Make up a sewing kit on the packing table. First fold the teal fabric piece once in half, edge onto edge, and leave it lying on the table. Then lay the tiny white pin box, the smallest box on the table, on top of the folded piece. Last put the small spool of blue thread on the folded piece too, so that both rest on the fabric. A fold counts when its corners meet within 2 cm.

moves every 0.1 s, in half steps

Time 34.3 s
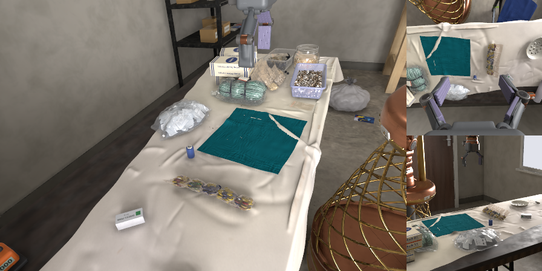C535 R521535364500600500454500411096e575448374

hold
R510508511498502499500
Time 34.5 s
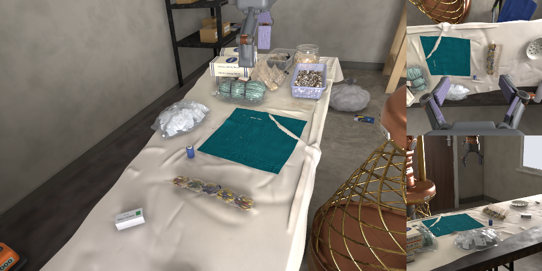C535 R521536364500600500453500412096e575448374

R525522532497506496500
R545538556495510496500
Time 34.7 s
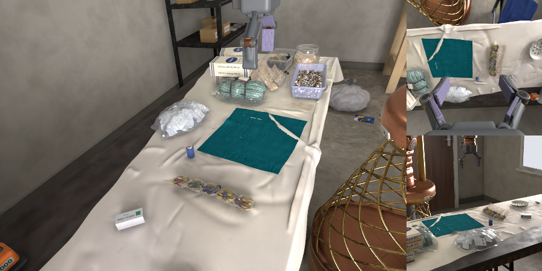C535 R525539368501600499451499413096e576449377

R561550573496512494500
R571556584494514493500
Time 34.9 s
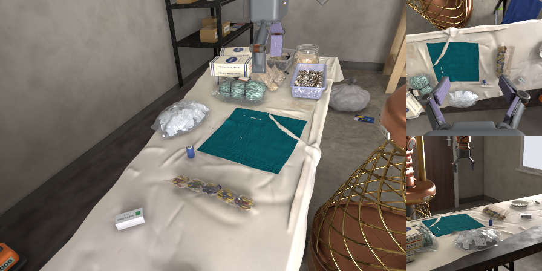C535 R532544376503600497447499415096e579449383

R574560587493514492500
R573562589493514492500
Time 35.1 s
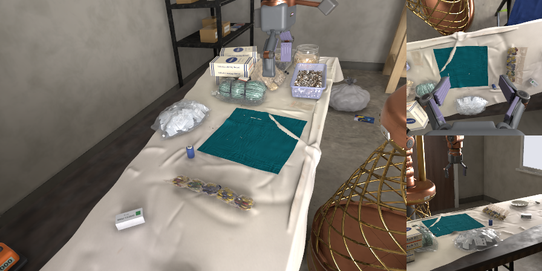C535 R539551386506600493443498418096e582451392

R574560587495514491500
R574562587495516491500
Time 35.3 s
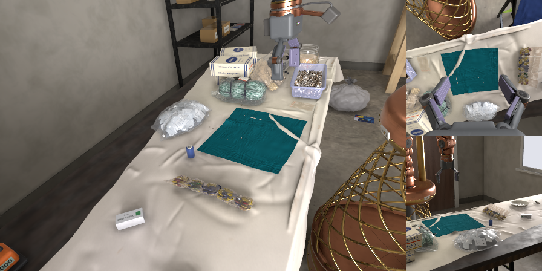C535 R547558395508599491438498421096e585453401

R573560589495516491500
R572560587498514490500
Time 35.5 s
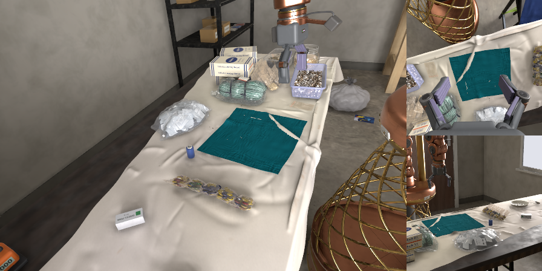C535 R555564404510599488434498425096e588457410

R566554581498512490500e520532575
R556546566497510492500
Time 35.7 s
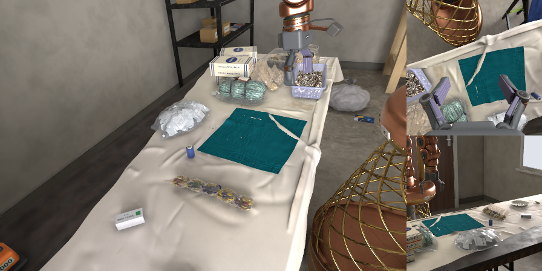C535 R562570412513598486431499428096e590460418

R541534550498508495500
R523520531
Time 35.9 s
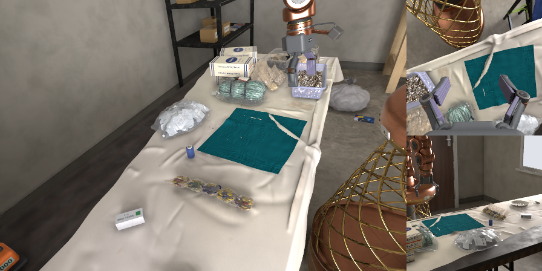C535 R566573416514598485429499430096e592463424

R508506515501502498500
hold
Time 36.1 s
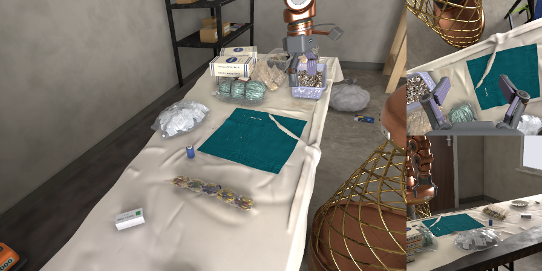C535 R566574418514598485428499430096e592463425

hold
R500504500502502501474
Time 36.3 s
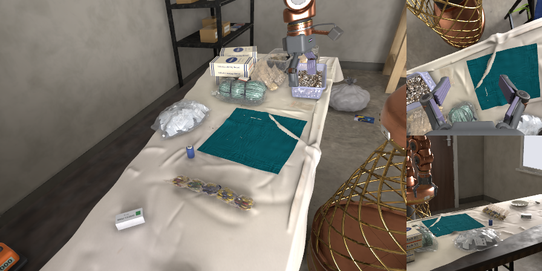C535 R566574417514598485428500430096e592463425

R502520501505510503500
R505538503509518504460
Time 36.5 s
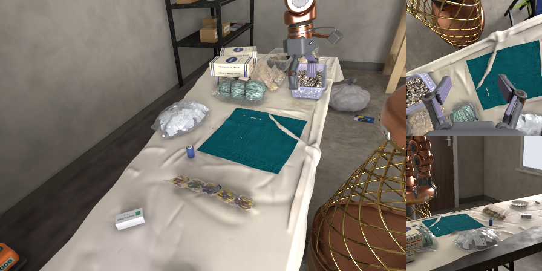C535 R566576418513598486425500434089e591464424

R507556503511526505460
R510566502513532506460
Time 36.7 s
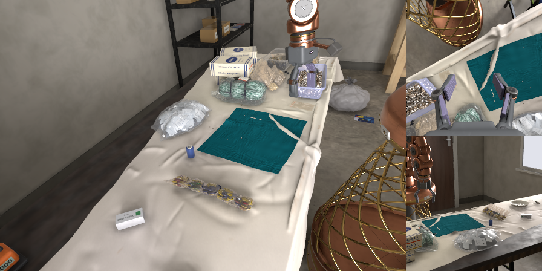C535 R567583418510599489419502442072e589466423

R509570504515536509460
R511568505515536509461
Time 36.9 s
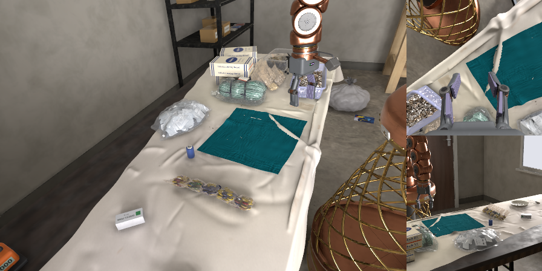C535 R568591418506600494412502453054e586470420

R511566505513534510500
R507564503511530510500
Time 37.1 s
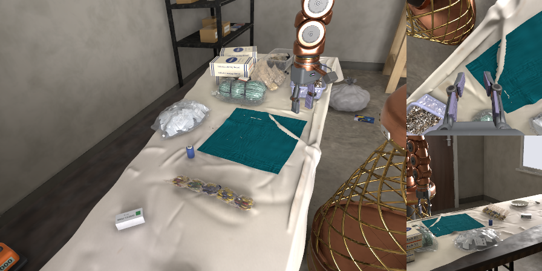C535 R569598419502600497407501464035e582475418

R508560502508518506500
R502550501
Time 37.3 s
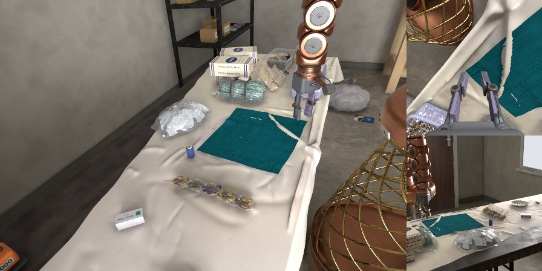C535 R570604419501600500405501469029e578480417

R499538502501502503500
R501528498
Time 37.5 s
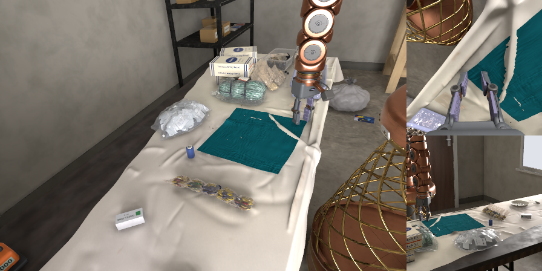C535 R570608419500600500405500470029e576484417

R500516500
R500508500
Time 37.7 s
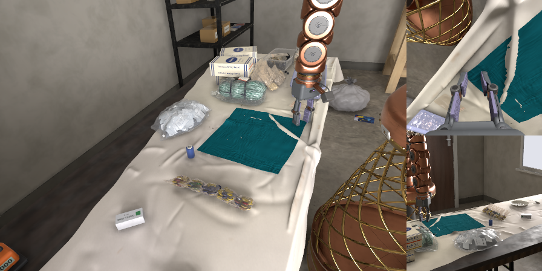C535 R570608419500600500405500470029e575485418

R500508500500500500497
R500508500500500500496
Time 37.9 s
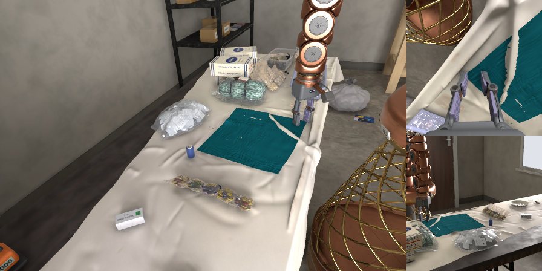C535 R570608419500600500405500470028e575485417

R500508500500500500509
hold
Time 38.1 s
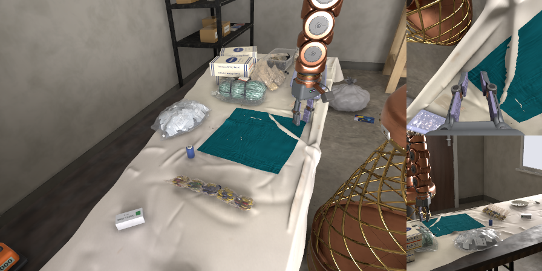C535 R570608419500600500405500470027e575485417

hold
hold
R500506500
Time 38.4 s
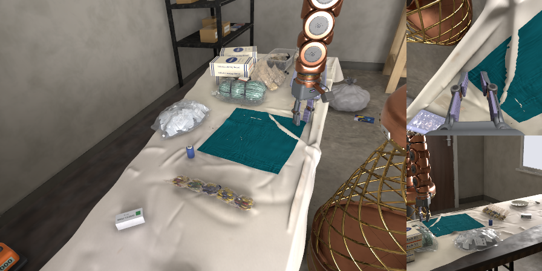C535 R570608419500600500405500470028e575485417

R498504499500498500493
R496504498
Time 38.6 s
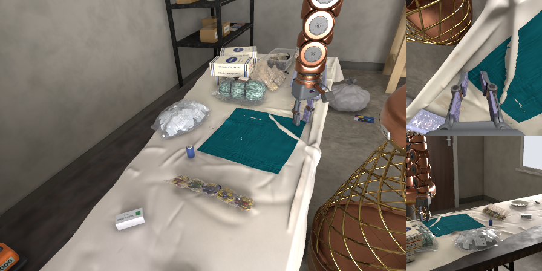C535 R570608419500600500405500469026e575485417

R494504499500500500490
R492504498500500500490
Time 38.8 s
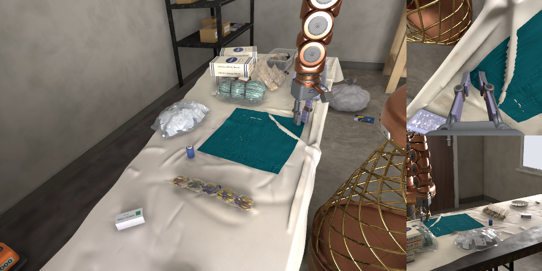C535 R569608419500600500405500469017e575485417

R490504498500500500491
R491504496
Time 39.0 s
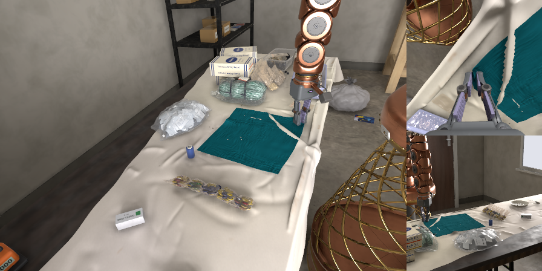C535 R568608419500600500405500469009e574485416

R491504496500500500495
R490504498
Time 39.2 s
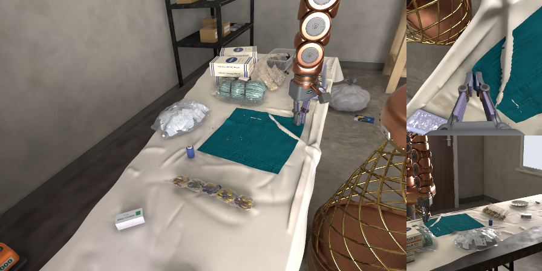C535 R567608418500600500405500469004e573485416

R490502498
hold
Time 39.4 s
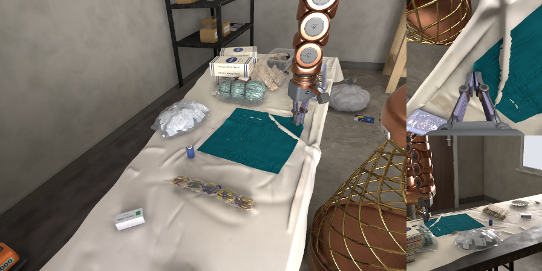C535 R567608418500600500405501469003e573485416

hold
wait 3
R482482496499490502500
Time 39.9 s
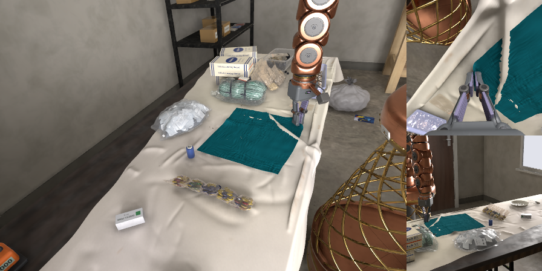C535 R567608418500600500405500469003e573485415

R465460490499480502500
R452450484500470500500
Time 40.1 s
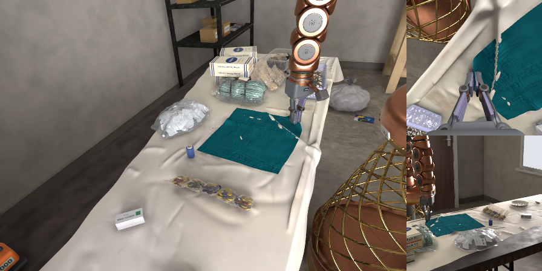C535 R563604417499600500407499463003e574482414

R445452476501464498500
R438458467498458499500
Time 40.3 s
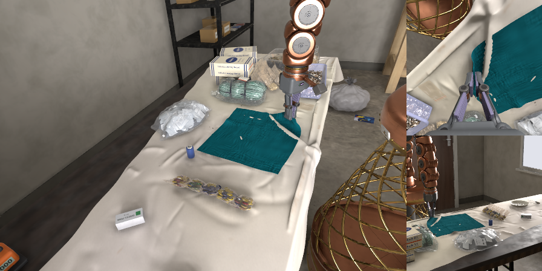C535 R557599415500600501413500451003e573478411

R434462461500456500500
R440472454500454500500
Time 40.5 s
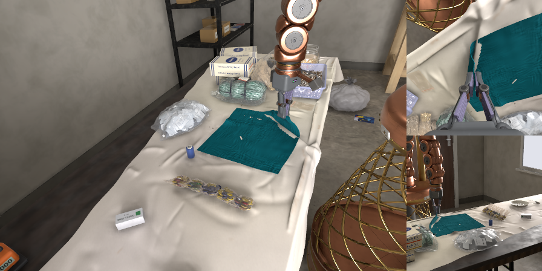C535 R551595411500600500422500438003e572475408

R439478445500452500500
R447486438498450499500
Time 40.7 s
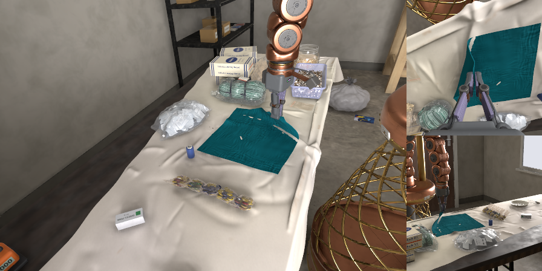C535 R544592405500600501434501425003e569474404

R452494432497450501500
R460502429499450502500
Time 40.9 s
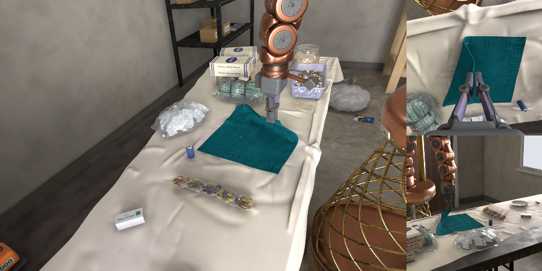C535 R539591398500600500448500414003e566475400

R467508423500450500500
R477516421500452500500e476520456
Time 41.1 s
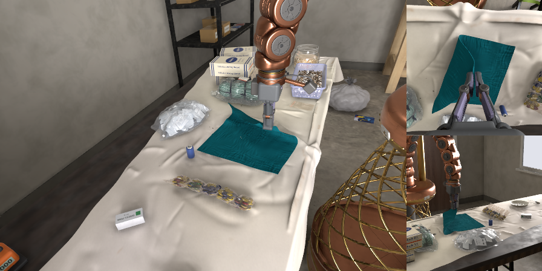C535 R535592390500600501465501406003e563476394

R485524423497454501500e478524457
R493532426497456501500e480526453
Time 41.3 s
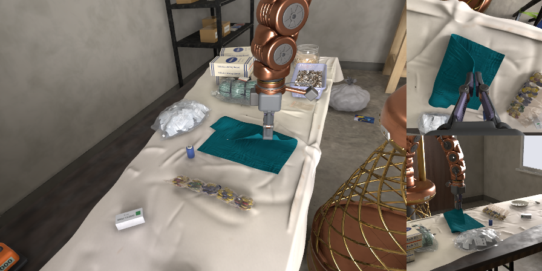C535 R534595382501600501481501402003e561479389

R499540431499460502500e478532452
R503542446499468502500e480534462
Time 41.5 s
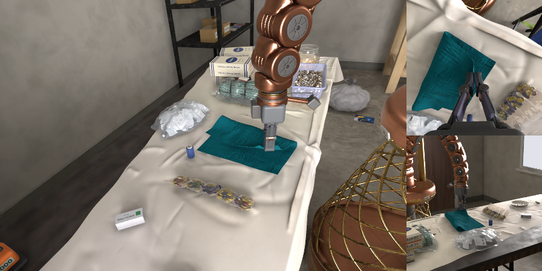C535 R533599374500600501496501400003e558482383

R506536463497478501500e484528473
R504520482498488499500e492516488
